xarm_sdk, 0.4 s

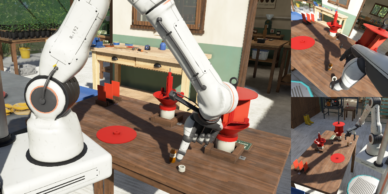R 450 -145 942, -14 29 -95, 87 49 3, 67, tips 21 5 177, 21 126 178, 9 62 106, -14 57 94, -30 56 84. Base. Camera -193 -709 1392, 60 74 -31, 78 -62 4
arm.set_servo_cartesian([450.5, -144.6, 942.2, 178.4, -18.8, 119.9])
arm.set_gripper_position(420)
arm.move_thumb(21.0, 5.4, 176.8)
arm.move_index(21.0, 126.3, 178.3)
arm.move_middle(8.9, 61.7, 105.8)
arm.move_ring(-13.8, 57.2, 93.6)
arm.move_little(-30.4, 55.7, 84.4)
base.move(0.0, 0.0, 0.0)

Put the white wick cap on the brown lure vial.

arm.set_servo_cartesian([434.5, -198.7, 919.2, 179.8, -35.3, 94.4])
arm.set_gripper_position(274)
arm.move_thumb(21.3, 21.6, 176.8)
arm.move_index(21.3, 108.3, 178.2)
arm.move_middle(8.9, 61.7, 105.7)
arm.move_ring(-13.8, 57.3, 93.8)
arm.move_little(-30.2, 55.7, 84.4)
base.move(0.1, 0.0, 0.0)
